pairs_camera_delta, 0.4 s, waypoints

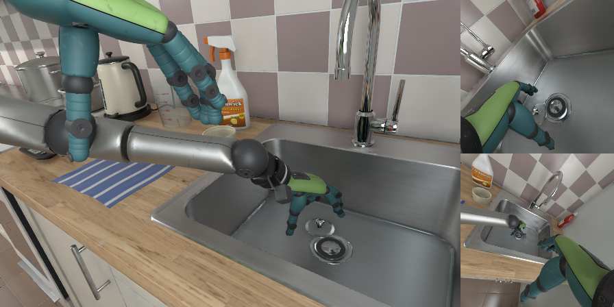R -79 -25 269, 12 89 45, 82 -34 46, 96, tips 15 -12 123, 21 106 124, 4 106 125, -13 107 122, -28 104 102. L 183 145 628, 25 85 47, -93 34 -13, 96, tips 15 13 123, 24 -105 124, 7 -106 125, -10 -40 66, -22 -39 60. Camera 1245, -12 -89 -45

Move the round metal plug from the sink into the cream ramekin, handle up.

R: position x=+0 y=+0 z=+0 | L: position x=-17 y=-32 z=+33 rotation rx=-0.2 ry=-2.4 rz=-1.3 thumb thumb_x=+0 thumb_y=+0 thumb_z=+0 index index_x=+0 index_y=+0 index_z=+1 middle middle_x=+0 middle_y=+0 middle_z=-1 ring ring_x=+0 ring_y=+0 ring_z=+1 little little_x=+0 little_y=+0 little_z=+0
